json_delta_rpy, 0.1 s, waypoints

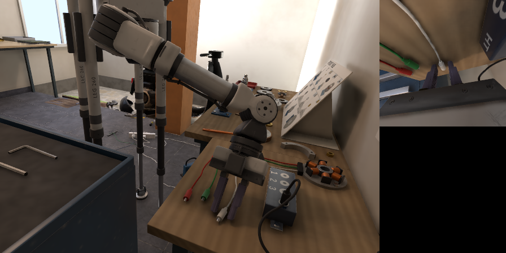R 842 -72 16, 25 -53 -81, 91 42 0, 27. Base. Camera 1088 -351 356, -75 53 -40, 56 83 7

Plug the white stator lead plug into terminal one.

{"arm": {"position": {"x": 0.0, "y": 0.0, "z": -1.1}, "rotation": {"roll": -0.2, "pitch": 0.1, "yaw": 0.2}, "grip": 0.01}, "base": {"forward": 0.2, "left": -0.1, "turn_left": 0.0}}
